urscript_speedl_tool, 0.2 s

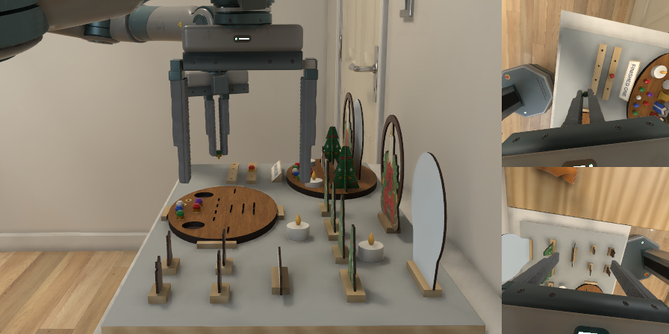R -10 167 644, -1 100 0, -100 -1 2, 128. L -73 258 1182, 1 100 1, 95 -1 30, 13. Camera 343, 0 24 97, 100 2 0

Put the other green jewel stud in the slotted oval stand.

speedl(in_tool([0.000, 0.000, 0.000, 0.00, 0.00, 0.00]), a=5) # right
rq_move(0) # right
speedl(in_tool([-0.201, -0.132, -0.002, 0.01, 0.01, -0.14]), a=5) # left
rq_move(255) # left
